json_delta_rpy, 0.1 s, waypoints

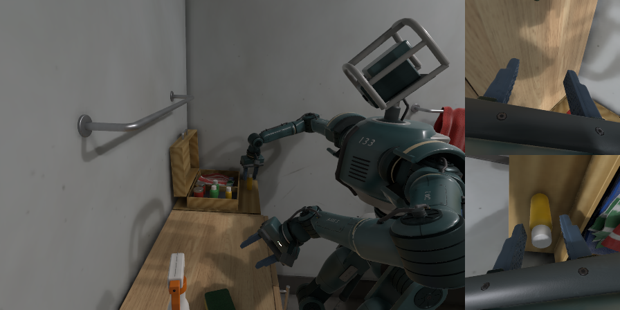R 387 -508 65, 7 -19 -98, 94 35 0, 44. L 432 152 101, 66 -30 -69, 63 -29 72, 58. Base. Camera 513 781 585, -2 -95 -30, -100 1 3

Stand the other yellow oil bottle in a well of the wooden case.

{"right": {"position": {"x": 0.0, "y": 0.0, "z": -7.3}, "rotation": {"roll": -0.1, "pitch": -0.4, "yaw": 0.3}}, "left": {"position": {"x": -0.5, "y": 0.0, "z": 0.0}}}
